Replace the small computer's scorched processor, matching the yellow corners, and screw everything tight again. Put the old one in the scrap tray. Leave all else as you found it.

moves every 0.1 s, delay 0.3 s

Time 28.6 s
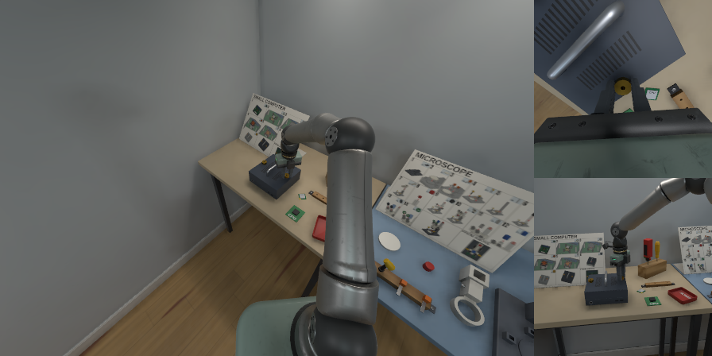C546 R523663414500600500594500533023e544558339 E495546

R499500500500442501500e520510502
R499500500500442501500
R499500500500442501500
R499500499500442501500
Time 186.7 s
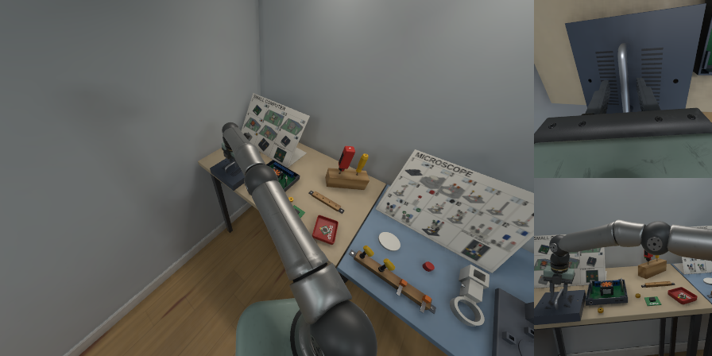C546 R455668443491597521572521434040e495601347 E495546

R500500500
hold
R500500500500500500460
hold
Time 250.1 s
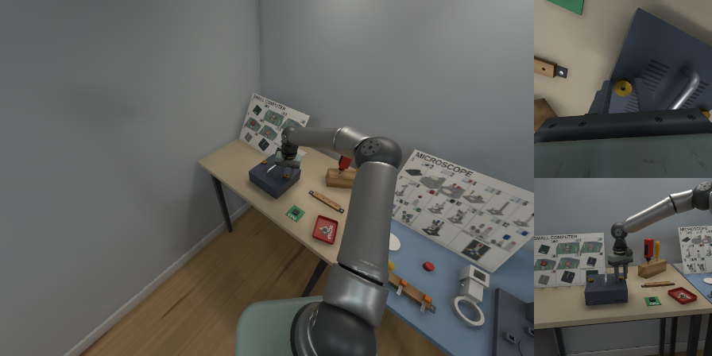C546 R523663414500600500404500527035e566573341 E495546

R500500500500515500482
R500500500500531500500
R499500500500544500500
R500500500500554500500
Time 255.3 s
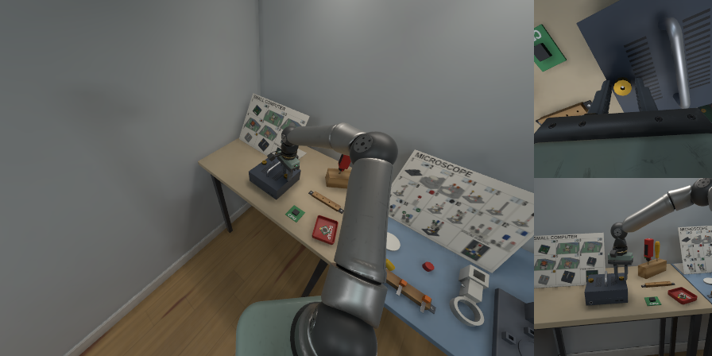C546 R523664414500600500441500581035e562569341 E495546

R500501500500494501500
R499501500500523500500
R500501499500543500500
R500501499500554500500
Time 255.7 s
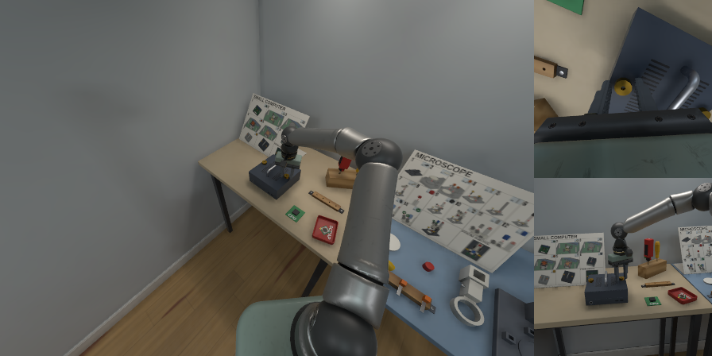C546 R524663414500600500403500522034e567574341 E495546

R500501500499558500500
R499501500499559500500e488492499
R499501500500559500500
R499501500500558500500
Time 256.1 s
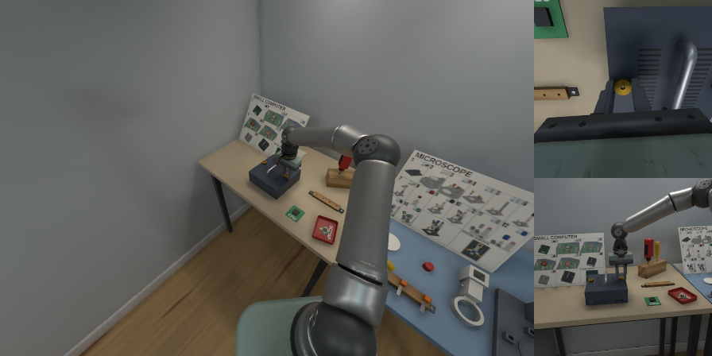C546 R524664414500600500429500571024e563570341 E495546

R499501500499558500500
R499501500499558500500
R499501501500558500500
R500501501500558500500e485493499
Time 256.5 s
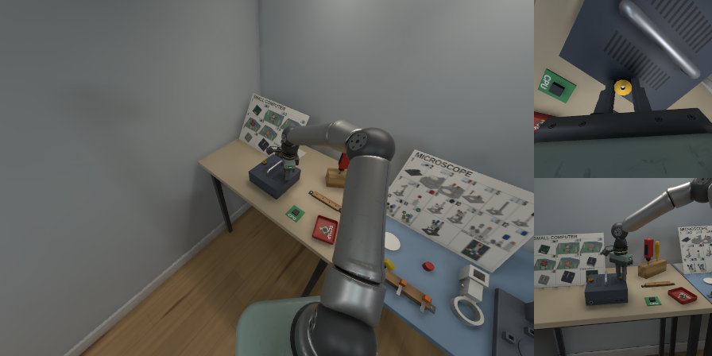C546 R524663414500600500500500600024e557565340 E495546

R500501501500558500500
R500501501500559500500
R500501501499559500500
R500501501499558500500
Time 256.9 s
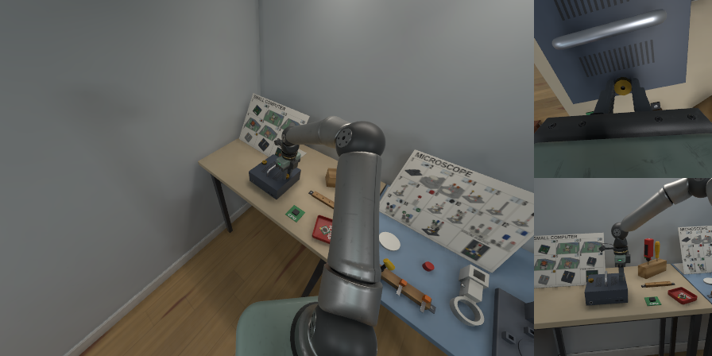C546 R524663414500600500584500554024e550561339 E495546

R500501501500558499500e484497499
R501501501500558499500
R501501501500558500500
R501501501500558500500
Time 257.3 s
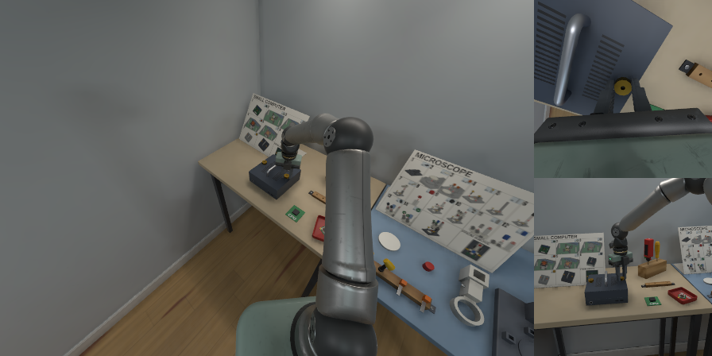C546 R523664414499600500595501468024e542558339 E495546

R501501501500558499500
R501501501499558499500
R501500501499559500500
R501500501500557500500
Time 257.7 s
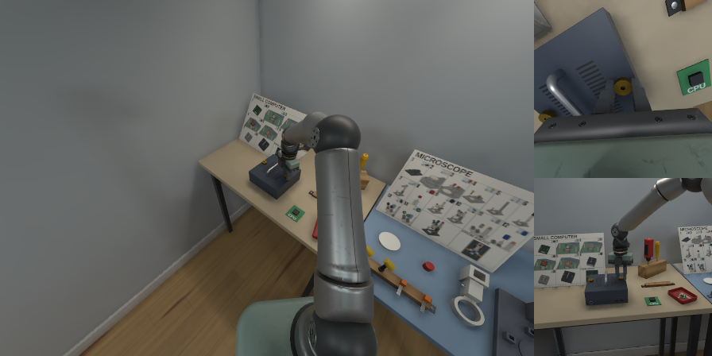C546 R523663414499600500534500406024e535557338 E495546

R501500501500549499500e487501500
R500500501500538499500
R501500501500522500500
hold
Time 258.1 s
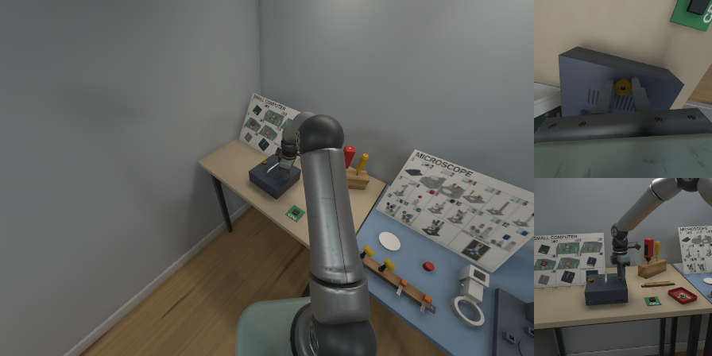C546 R523663414500600500450500413025e526557338 E495546

hold
R501500500500508500500
R501500500500515500500
R501500501500518500500
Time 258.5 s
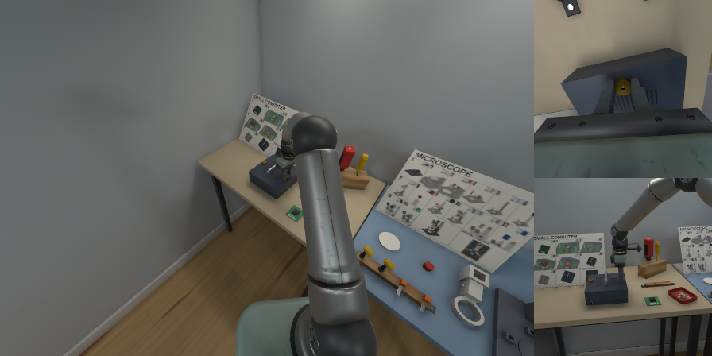C546 R523664414500600500422500437023e523557338 E495546

R500500501500518500500
R501500501500512499500
hold
R501500500500503500500
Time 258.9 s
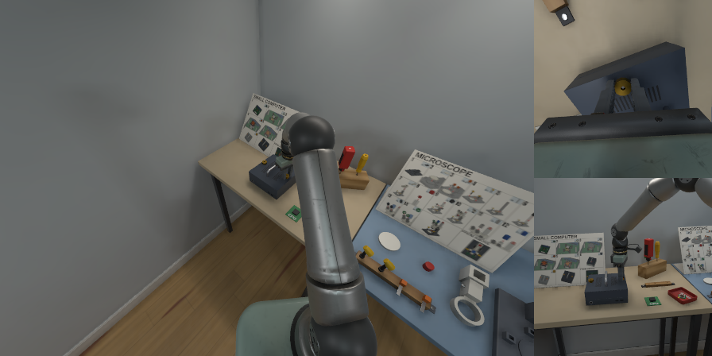C546 R523664414500600500413499451023e522557337 E495546

hold
R501500501500502500514
hold
hold
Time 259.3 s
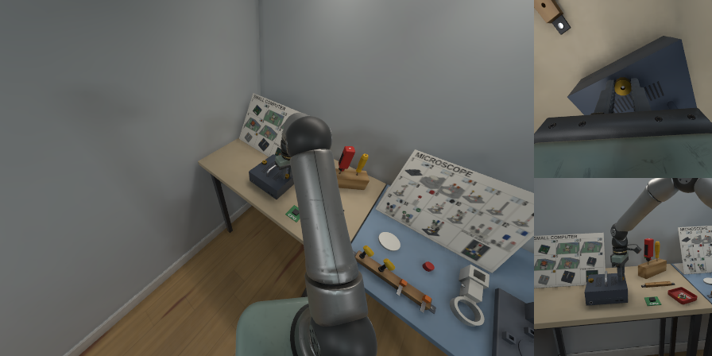C546 R523664414500600500409500459024e521557337 E495546

hold
R499500499
hold
hold
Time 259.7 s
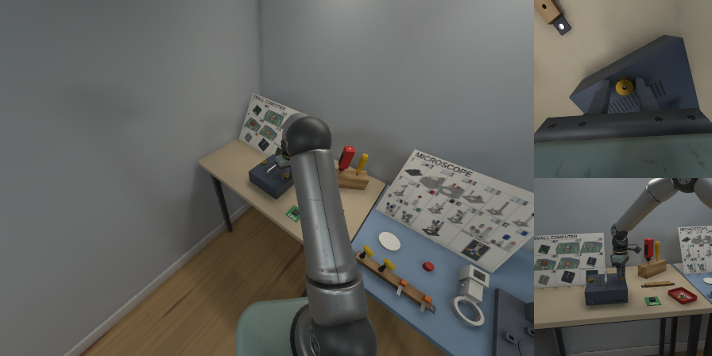C546 R524664414500600500408500460038e521557337 E495546

hold
R500490500
R500479499500500500540
R500472494500500500540
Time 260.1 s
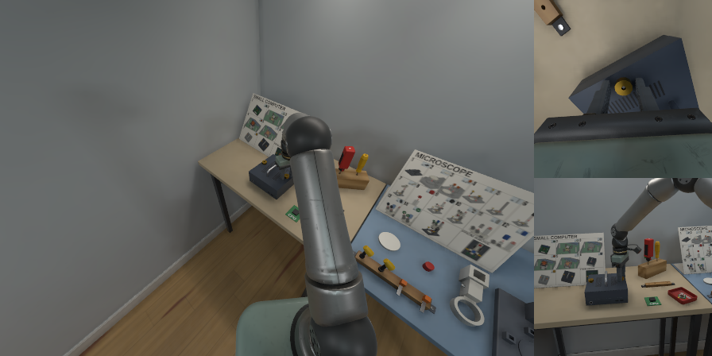C546 R524664414500600500408500461038e521557337 E495546

R500471488500500500540
R501469483500500500533
R502469480
R502475483
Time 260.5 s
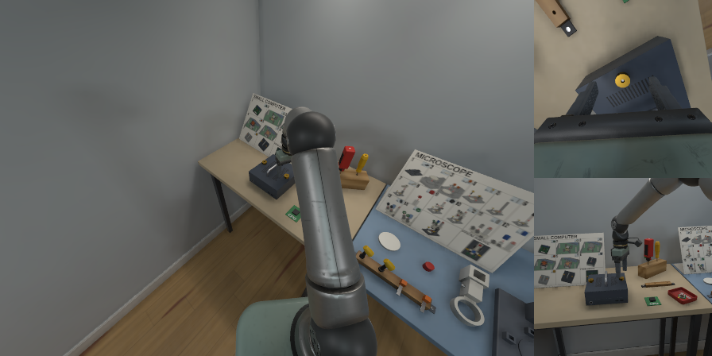C546 R524654412500600500408500461092e521553334 E495546

R501484489
R500493495
hold
hold
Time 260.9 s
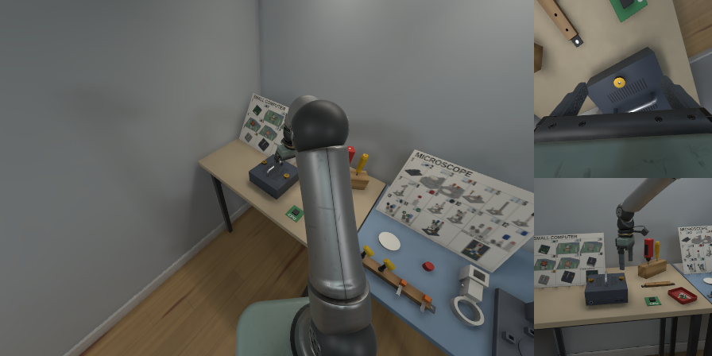C546 R524643406500600500408500461110e521543325 E495546

hold
hold
hold
hold
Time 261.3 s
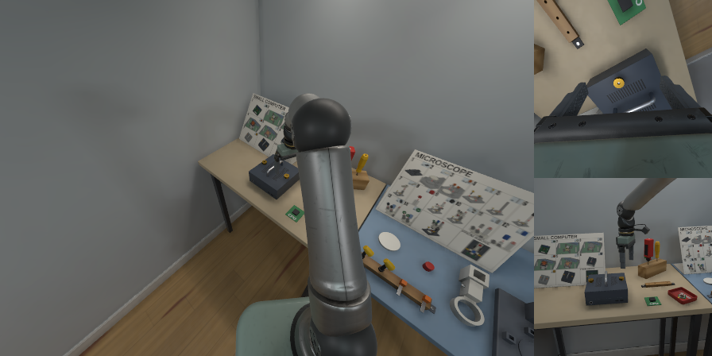C546 R524641404500600500408500461110e521542323 E495546

hold
hold
hold
hold
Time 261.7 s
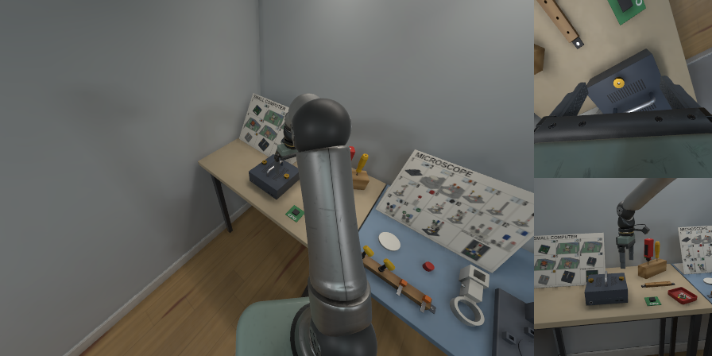C546 R524641404500600500408500461110e521542323 E495546

done
